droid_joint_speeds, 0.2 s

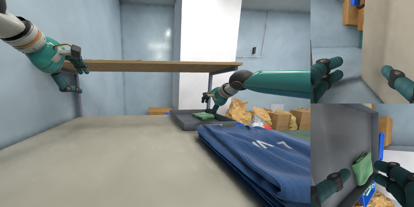R joints 62 61 -31 86 36 -48 40, 740 -357 138, 85 -1 -53, 53 -1 85, 36, tips 0 -27 145, 12 26 147, -12 26 147. L joints 57 48 -10 129 28 -89 43, 590 215 263, 88 -10 -46, -47 1 -88, 59, tips 0 39 145, 12 -38 146, -12 -38 147. Torso joints 424. Base. Head -6 9. Camera 194 -10 236, 98 -10 -15, -10 -99 0

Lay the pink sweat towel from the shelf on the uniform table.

[-0.07, -0.07, 0.04, 0.28, -0.27, -0.18, 0.24, 0.58, 0.000, -0.055, 0.000, 0.000, 0.056, 0.000, 0.000, 0.058, -0.001, 0.03, 0.00, 0.01, -0.04, 0.00, 0.03, -0.02, 0.41, 0.000, 0.049, 0.000, 0.000, -0.048, 0.000, 0.000, -0.048, 0.000, 0.000, 0.000, 0.000, 0.00, 0.00, 0.00]
